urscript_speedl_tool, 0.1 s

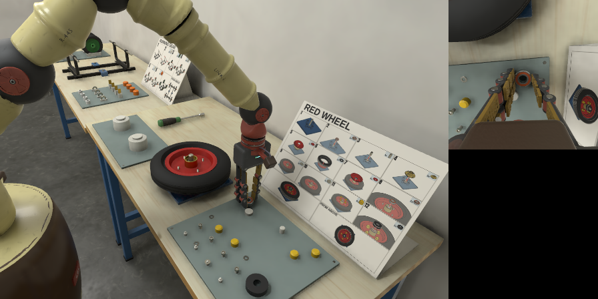R 86 585 711, 0 100 0, 85 0 52, 33. Base. Camera 612, 1 52 86, 100 -3 0

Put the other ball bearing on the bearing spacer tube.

speedl(in_tool([0.004, -0.003, -0.055, 0.00, 0.00, 0.00]), a=5)
rq_move(206)
set_base([0.000, 0.000, 0.00])
